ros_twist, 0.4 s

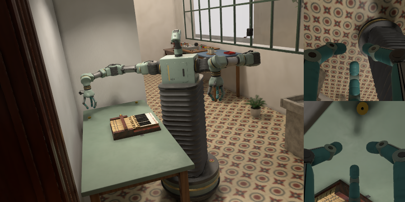R 315 -710 124, 0 0 -100, -82 58 0, 46, tips 0 -31 147, 27 15 147, -26 15 147. L 370 331 220, 0 0 -100, 52 -85 0, 32, tips 0 24 147, 20 -12 147, -21 -12 147. Base. Camera 1965 555 771, -87 -38 -31, -36 93 -12

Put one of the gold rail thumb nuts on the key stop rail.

right_twist: {linear: {x: -0.039, y: -0.098, z: -0.110}, angular: {x: 0.01, y: 0.00, z: -0.92}}
right_gripper: {position: 0.046}
right_thumb: {thumb_x: 0.000, thumb_y: 0.000, thumb_z: 0.000}
right_index: {index_x: 0.000, index_y: 0.000, index_z: 0.000}
right_middle: {middle_x: 0.000, middle_y: 0.000, middle_z: 0.000}
left_twist: {linear: {x: 0.000, y: 0.000, z: 0.000}, angular: {x: 0.00, y: 0.00, z: 0.00}}
left_gripper: {position: 0.031}
left_thumb: {thumb_x: 0.000, thumb_y: 0.000, thumb_z: 0.000}
left_index: {index_x: 0.000, index_y: 0.000, index_z: 0.000}
left_middle: {middle_x: 0.000, middle_y: 0.000, middle_z: 0.000}
cmd_vel: {linear: {x: 0.000, y: 0.000}, angular: {z: 0.000}}
